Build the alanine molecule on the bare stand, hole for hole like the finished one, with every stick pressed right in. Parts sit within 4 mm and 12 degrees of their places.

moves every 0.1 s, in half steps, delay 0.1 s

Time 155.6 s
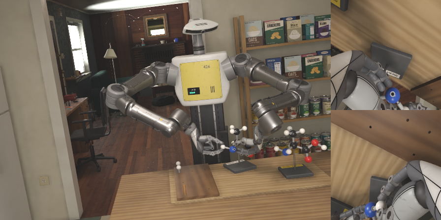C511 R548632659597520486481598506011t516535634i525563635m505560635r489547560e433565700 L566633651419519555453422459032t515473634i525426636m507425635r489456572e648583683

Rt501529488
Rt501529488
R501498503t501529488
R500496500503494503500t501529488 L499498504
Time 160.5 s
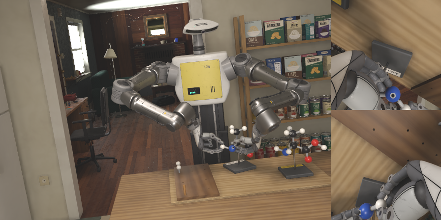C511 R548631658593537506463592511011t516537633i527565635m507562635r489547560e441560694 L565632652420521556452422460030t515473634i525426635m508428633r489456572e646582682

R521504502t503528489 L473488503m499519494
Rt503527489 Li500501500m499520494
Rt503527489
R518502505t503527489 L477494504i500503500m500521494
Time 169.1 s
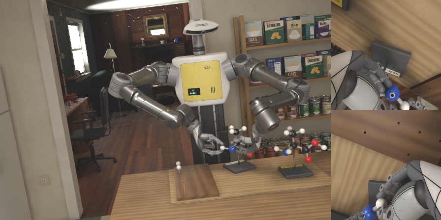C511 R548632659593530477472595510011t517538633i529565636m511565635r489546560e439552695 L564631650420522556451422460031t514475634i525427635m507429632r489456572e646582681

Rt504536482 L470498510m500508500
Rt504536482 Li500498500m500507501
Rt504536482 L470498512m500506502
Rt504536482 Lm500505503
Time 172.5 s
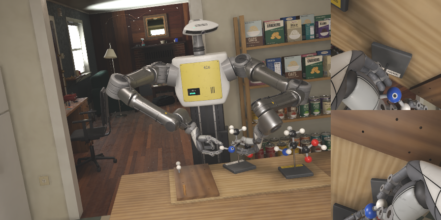C511 R547633660594518470483598507011t516537633i528566636m507564635r489546560e437553696 L565632650419519555453421459035t514475634i525424636m507424635r489456572e647583682

Rt503530487
Rt503530487
Rt503530487
R502498505496500499500t504530487 Lt500498500i500503500m500502500
R502502507489500496500t504530487e503504499 L501500503495502502500t501495500i500507500m500506500
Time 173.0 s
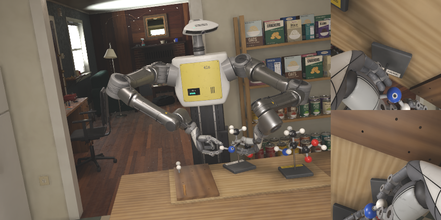C511 R548633660594518470483598506011t516537633i528566636m507564635r489546560e437553696 L565632650419519555453421459035t514475634i525424636m507424635r489456572e647583682

R503508510482500491500t504530487 L501502503490504505500t501492500i500506500m500509500
R504514512475500486500t504530487 L500504504487506506500t501491500i500506499m500505500
R502516511472500483500t504530487 L500504504487506506500t500497500i500505500m500505500
R501514509473502481500t504530487 L500502504489504506500t500497500m500503500
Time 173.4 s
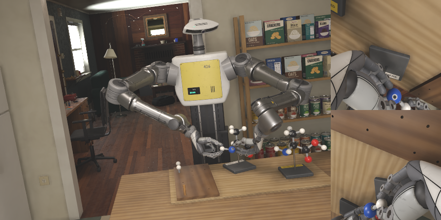C511 R548635661595507469490599492011t517538633i528566636m507564635r489546560e434559698 L566633650420521556455417466019t516466634i525431635m507432635r489456572e648583683

R500514506477504483500t504530487 L500502504490504505500t500498499i500501499m500502499
R502510507484504485500t504530487 L502502505490504505500t500501500i500501500m500501500
R502506507490502492500t504530487 L503500503492502503500t500499500m500501500
R500498504496498500500t504530487 Lt500493498i500504499m500504499r500500499
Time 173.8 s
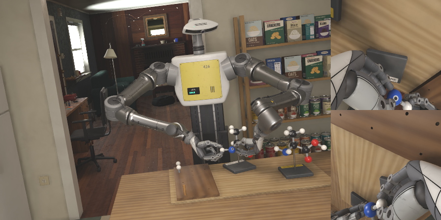C511 R548636661594492467501598479011t516538633i528566636m507564635r489546560e427581709 L566634651421522557457414474015t516465634i525434635m507434635r489456572e650584685

R500492500500496506500t504530487 Lt502481494i499510497m499509496r500500497
R500490500503496510500t504530487 Lt500501501i501500500m500499501r500501500
R501492503503496508500t504530487e516452470 Lt499502501i500499501m500500501
R501494503502498505500t504530487e512468479 Lt498510504i501495502m500495503r500500502
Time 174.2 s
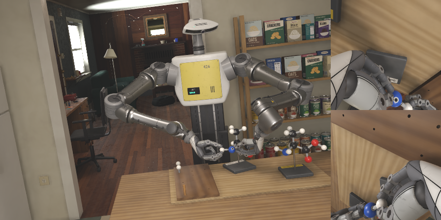C511 R547636661595496468497598479011t516538633i528566636m507564635r489546560e428578708 L566634651421522557457413474003t517457632i525439634m507438634r489457570e650584685

Rt504530487e509484488 L499498504
Rt504530487 Li500498500m500498500
Rt504530487 Lt500501500
Rt505534483i495480492m499483491
Rt505536482i494479492 L498500506
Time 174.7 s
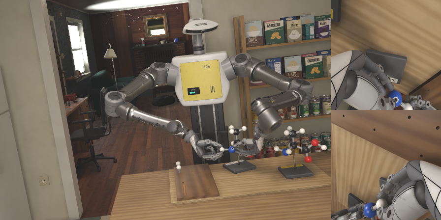C511 R547636660595498469495598480011t516538633i528566636m507564635r489546560e429575706 L566634651421522557457413474013t516464635i526435635m507435635r489456572e650584685

Rt505536482 L493502506
R503496503499498502500t505536482 L493500506
R503496503500494504500t505535482i496478491m499482491 L494498504
R506494502503490508500t505535482 L494498504
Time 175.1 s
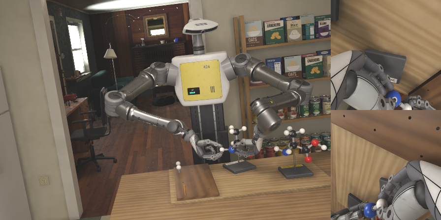C511 R547635660595499469494598480011t517538633i525567636m506564635r489546560e429575705 L565635651421522557457413474013t516464634i526435635m507435635r489456572e650584685

R504492500505488510500t505535482 L493498506
R504490500505488510500t505535483 L493496506499502502500
R505492498505490510500t505535483 Lm500502500
R506494500502494507500t505535483 L494496504
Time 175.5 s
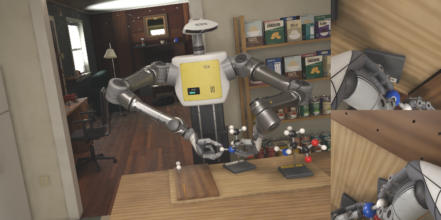C511 R547635660597506477489598482011t517538633i526567636m505563635r489546560e435559698 L565635651421522558457413475014t516464634i526435635m507433636r489456572e650584685

R508496501t504535483 L492498505
R509498504t504535482 L489498506m500504499
R509498504t504535482 L489496506m500505499
R511498504t504535482 Lm500506499
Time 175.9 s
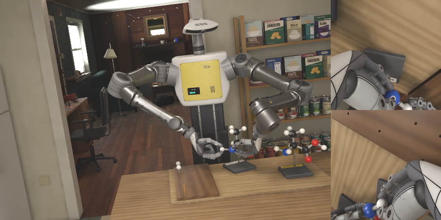C511 R547635659597509478487598482011t517538633i526566636m505563635r489546560e439551695 L564635652421522558457413475015t516464634i526435635m507431636r489456572e649584685

Rt504535483
Rt504535483 Li500501500m500508498
Rt504535483
R513496505501496503500t504536482m500482490 L489496506m500509497
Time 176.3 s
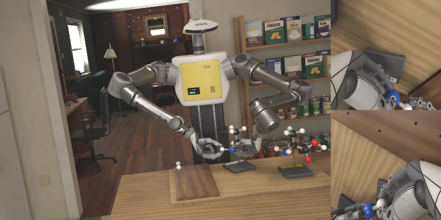C511 R548635659597509478487598482011t517538633i526567636m505563635r489546560e439551695 L564635652421522558457413475015t516464634i526435635m507431637r489456572e649584685

R514492503505490510500t504536482i496477491 L486496508
R511490498507488515500t504536482 L486496508m500510496
R513490494504492512500t504533483m502489494 L486496508
R516494498t502527486i492472488m501499500 L484496509499498502500m500511496
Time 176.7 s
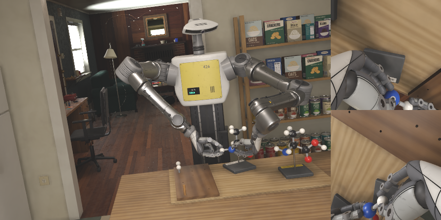C511 R548634659597517484481597484000t518545631i530571637m505547627r489546560e454535689 L564635652422522558457413475015t516465634i526435635m507432636r489456572e649584685

R515496501t502524488i491469488 L477496510
R516498502t501521490i491467487 L475496510t500498500
R519498501t502524487i493470489 L477496510m499513496
R521498502t502525487 L480496512t501495499m499514495
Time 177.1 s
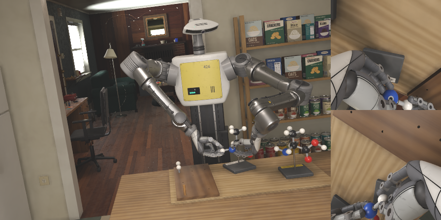C511 R549634658597518484480597485000t518547630i532572637m506548627r489546560e460530688 L563635652421523557457413475020t515468635i526434635m507430636r489456572e649584685

Rt502524488 Lt501494499m499515495
Rt502524488 L482494508i499502500m499516494
R513498505t502523488 L489492506t501493499m499517494
R508498507t502523488 L499494504t501493498m499518493
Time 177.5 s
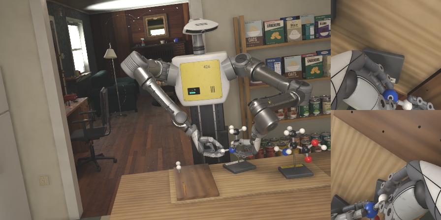C511 R549634658597519484479597485000t519549629i529575637m505548627r489546560e461529688 L563635652421523557456413475019t516467635i526433636m507430637r489456572e649584685

R503498508t502523488 L506494500t501492498i499503500
R501498509t502523488 L511494500i499503499m500519492
Rt502524487 L508494501t502490498
R502500507t502524487 Lm500515492
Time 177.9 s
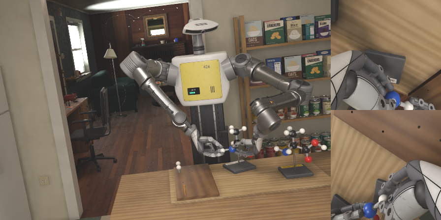C511 R548633658597518484480597485000t519548629i528575638m505547627r489546560e460529688 L565635651421522557457413475013t516465635i525436636m507437635r489456572e650584685

Rt502524488 L497498503t501493498i501499500
Rt502524488 Lm499504498
Rt502524487 Lm500490505
Rt502524487 Lt500499499m500487506
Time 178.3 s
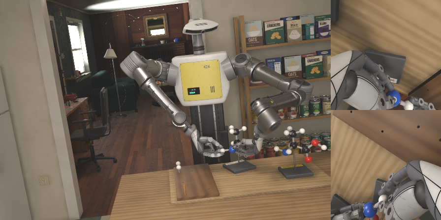C511 R548634659597518484480597485000t519548630i527575638m505547627r489546560e460529688 L565634651421522557458413475002t517460633i526435635m506448629r489456572e650584685

Rt501516492i497479494 Lt500501500i500498500m501487505
R500498504t500504498i499495499 Lt499504500m501487504
R499496504t500499500i500501500 L499500504t499506501i500498500m501488504
R494496504m500501500 L499498502t499505501m500492502
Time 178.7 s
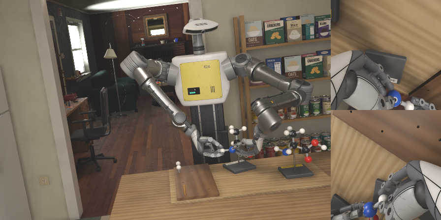C511 R548633659597518485480597485000t518547630i528576638m506548627r489546560e460529688 L566635651421522557458413475012t517461633i526434635m507433635r489456572e650584685

R492498505t500499500i499500500m500502500 L502498501m500499501
R489498506i499500500 Lt500502501m500503500
R487500506t499497500i499503499m500504500 L501498503
R486500503t498489502m500514504r500498504
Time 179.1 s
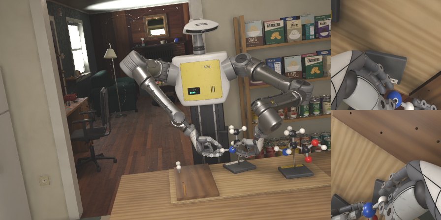C511 R547633659597518485480597485000t518547630i527577638m506549627r489546560e459529689 L566635651421522557458413475018t516466634i526433635m507431636r489456572e650584685

R490502505497500497500t497483504i499503499m501521507r500499506
R495506507490502492500t497483504i499500499m501521507r500499506
R498512510484506485500t498488502i499498499m501514504r500499506
R493512508478508479500i500497499m501511503r500499505
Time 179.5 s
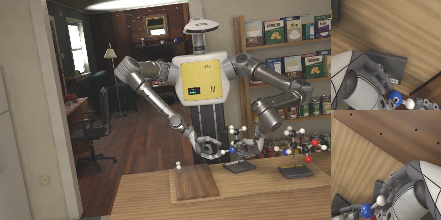C511 R546634659598514483483597480028t515530634i526580636m506569633r489545566e452535690 L567635651421522557458413475017t516466634i526433635m507433636r489456572e650584685

R485512505474508477500i500496499m501509503r500499504
R490512505474510477500m500505502
R496512505476510478500m500499500
R499510504480508484500r500500501
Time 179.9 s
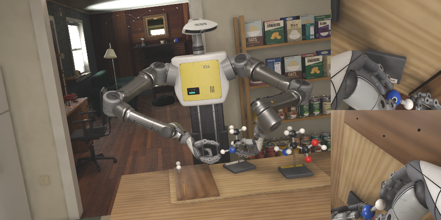C511 R544636660597496477496594465035t515526634i526576635m507579636r489544571e426574707 L566634651421522557458413475017t516466634i526433635m507433636r489456572e651584685

R499506504487506489500
R499504502494504493500
hold
hold
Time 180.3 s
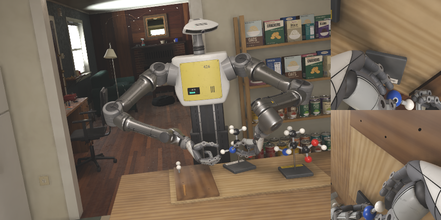C511 R543637660596487474501591458034t515526634i526576635m507577636r489544571e423590717 L566635651421522557458413475017t516466634i526433635m507433636r489456572e650584685

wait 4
R499498502
hold
hold
hold
R506502502491502495500t500502501i500498501m500496500 Lt500499500m500501500
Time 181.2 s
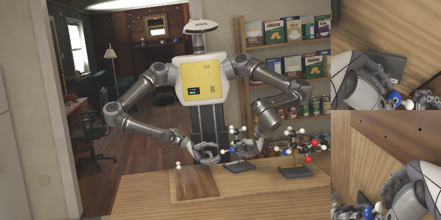C511 R543637659596487474501591458034t515526634i526576635m507577636r489544571e423590717 L566635651421522557458413475017t516466634i526433635m507433636r489456572e650584685

R510508502485504490500t500503501i500496501m500495500 Lt501494499i499502500m499504499r500500499
R512512502485504488500t501504500i500496500 Lt500498500i500501500m500502500
R515508501488504491500t501509498i499494499m500495499r500500499 L501498503t500496499i500501500m500502499
R513502501493504495500t500501500i500499500m500499500r500499500 Lt500501500i500501500m500499500
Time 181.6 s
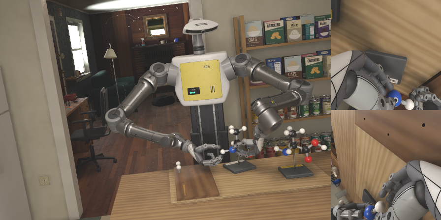C511 R545639659594479474506587450026t515529634i526572636m507572635r489544571e425600722 L566635651421522557458413475012t516463634i525434635m507435635r489456571e650584685

R511498500 Lt500501500r500500501
R506496500 L499500502
hold
Rr500501500
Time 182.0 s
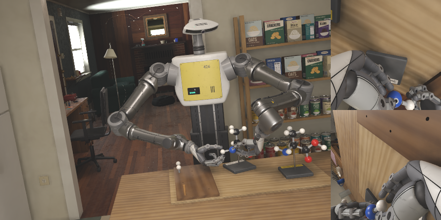C511 R547639659593477473506585448025t515530634i526571636m507571635r489543571e427605725 L566635651421522557458413475013t516464634i525435635m507434635r489456572e650584685

hold
R501498503
hold
Rt500503500i500496500m500498500
Rt501506500i500493500m500495500 L499498504
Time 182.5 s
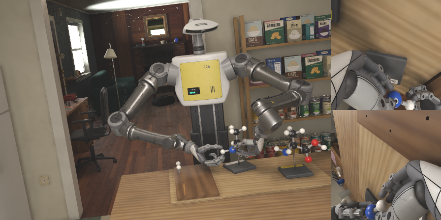C511 R548639659593477473506585448025t515530635i526571636m507571635r489544571e427605725 L566635651421522557458413475013t516464634i525435635m507434635r489456572e650584685

Ri500493500m500495500 L496498505
Rt501506500i500493500m500495500 L494498504
Rt500500499i499498499m500495500
R501498503m500494500 L497498503
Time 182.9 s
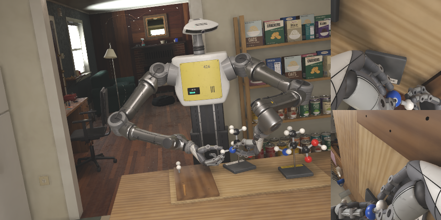C511 R548639659593477473506585448016t516534635i527565637m507566636r489544571e427605725 L566635651421522557458413475013t516464634i525435635m507434635r489456572e650584685

R504498501t501507498i499494498m500498499 L494498504
R503494503502502507500t502516496i499491498m500497498r500500497e500490489 L494496504
R500488506505504515500t502520495i499491498m499497497 L494496504m500501500
R500482506505504519500t502520495i498490497m499494497r500500497
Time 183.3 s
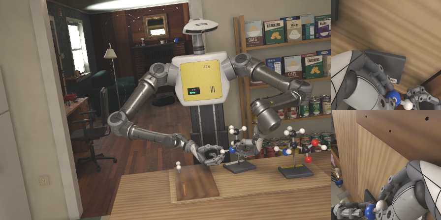C511 R548639659594480472503586449014t516534634i526564636m507564636r489544570e427605724 L565635651421522557458413475014t516464634i525435635m507433635r489456572e650585685

R500482506507504520500t502520494i498488496m499493496r500500497e501492492 L494496504m500502500
R500484504506504517500t502520493i497486495m500492496r500500497e504494491 L494496504
R502488505505504515500t502520493r500500497e507492488 L493496506m500503499
R503490503t502520493m500493497r500501497e507492488
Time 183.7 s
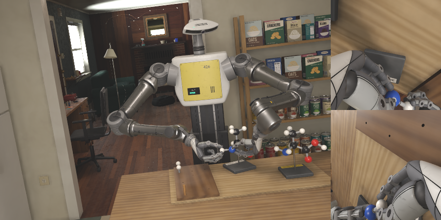C511 R547637659595494468490588454012t516536634i527565636m506563634r489544566e427604724 L565635651421522557458413475014t516464634i525435635m507433636r489456572e650584685

R506494502t502520493r500501497e506496490 L493498506t500501501m500504499
Rt502520493r500501497e507500492 L492498505
R508496501t502520493r500501497 Lm500505498
Rt502520493 Lt500499500
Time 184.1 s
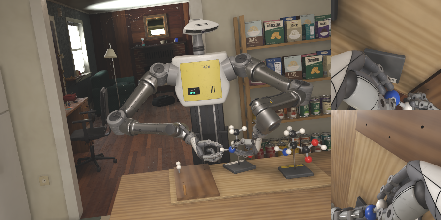C511 R547636659594497467487588454012t516536634i527565636m507563634r489545562e427603723 L564635652421522557457413475016t516466635i525435635m507432636r489456572e650585685

Rt501520494i497486495m500494498r500501498 Lm500506498
Rt501520494r500501499 Lt500498499i501499500
R506498502t501520494 Lm500507497
Rt502524492i496484495m500492497 Lt501497499
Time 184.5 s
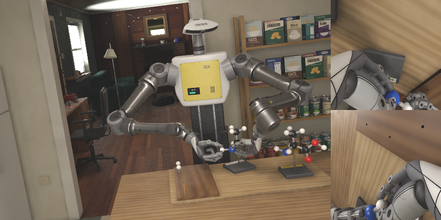C511 R548636659594497467487588454013t516535635i527564636m507563634r489546560e427603723 L564635651421522557457413475016t516466635i526435635m507432636r489456572e650584685

R506496502499498502500t503532486i495480492m499488494 Lm500508497
R506494502501498503500t503533486i495479492 L492498505
R508492501501498503500t503533485i495479491 L491498507t501496499
R510494502501498503500t503532486 L489498506i499500500m500509497
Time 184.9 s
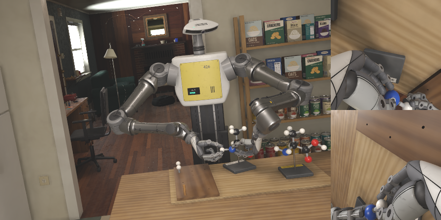C511 R548636659595498468486588455011t516536634i527565637m506563634r489546560e427602722 L564635652421522557457413475016t516466635i526434635m507433636r489456572e650585685

R511494500t503532486 Lt501495499
R513494501499500502500t503532486i495478491 L486498508i499501500m500505498r500500499
R513494501t503532486 Lt501491498i499503499r500500497
R513494501t503532486 L486498510t501492498
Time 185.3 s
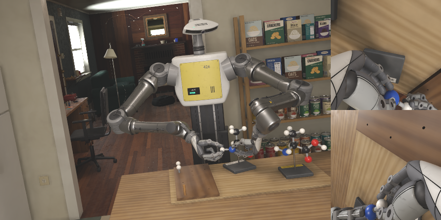C511 R548636659595500468485588455011t516537634i528564636m506562634r489546560e427602721 L564635652421523557457413475017t516466634i525434635m507432636r489456571e650585685

Rt503532486m500489495 Lt501493498r500500497
R513496501t503532486 Lt500494498r500500497
Rt503532486m500490496 Lt500494498m499508497r500499497
Rt503532486i492478491 Lt500494499
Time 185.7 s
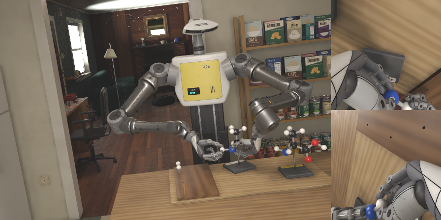C511 R548636659595500468484588455010t516537634i529564636m506562634r489546560e428602721 L564635652421523557457413475016t516464634i525434635m507430636r489456567e650585685

Rt502524491i494483494m500492497 Lt500496499m500506498
R508494501t500508498i499494498m500497499 L493496508t500499500i500501500m500502500r500501501
R506494502t500499500i502499500m500500499 L496496505t500499500m501501500
R503496503i501500500m500501500 L500496504t500499500
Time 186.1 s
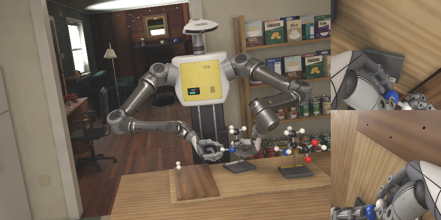C511 R548635659595500468484588455012t516536634i529565637m506562634r489546560e427602721 L564635652421522557457413475017t516465634i525434635m507430636r489456566e650585685

R499498504499498497500m500501500 L503496503i500501500m500501500
R495498502499496497500t500500499i500500499m500501500 L506498502t500499500
R494500500499496497500t500498500i500502499m500503500 L506498500
R494500500500496496500t499496500i500504499m500505500
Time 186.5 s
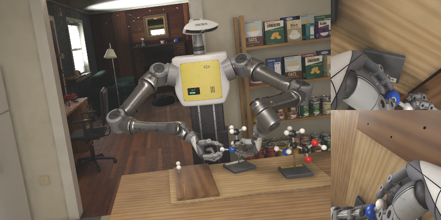C511 R547635659595499470487588454015t516534634i530567637m506564634r489546560e427601721 L565634651421522557458413475016t516465634i525434635m507431636r489457567e650584685

R494502500
R496502500499498497500t500499500i499503500m500502501r500499503 L499498502t500501500i500499500m500501500r500500502
Rt500501500i498501500r500499506 Lm500501499r500500503
Ri497499500 Lt500502500m500501499r500500503
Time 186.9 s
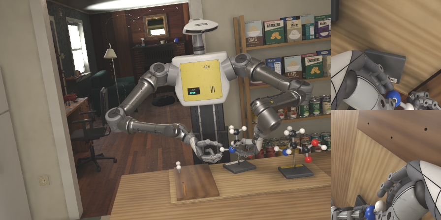C511 R547636659596496471489588454023t515531634i529571636m506568634r489546562e426599721 L565634651421522557458413475015t516464634i525434635m507431636r489457568e650584685

Rr500499506 Li500499500r500500502
Rt500501500i498496499r500498506 Lt500499500i500501500m500502500r500500502
Rt501505500i499493499m500496500 L501498503t500497500m500502500r500500501
Lt501492498i500504499m500504499r500500499
